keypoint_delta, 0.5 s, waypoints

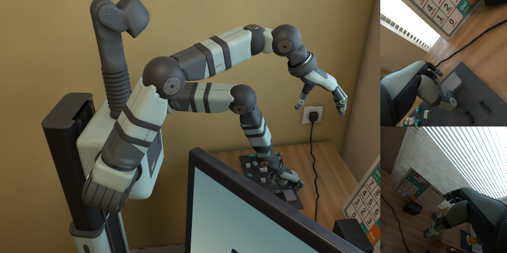R 291 501 801, 0 100 0, 99 0 -16, 81, tips 13 -10 103, 18 89 104, 3 90 105, -11 90 102. L 319 1030 1044, 1 100 -1, -99 1 -10, 28, tips 13 -11 91, 13 -67 92, 6 -36 62, -8 -34 55. Base. Camera 1065, -3 56 83, 100 6 0

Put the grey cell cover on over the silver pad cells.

R500500500 L504515501496501501505501500t500500501i500500500m500500500r500500500 B500500500
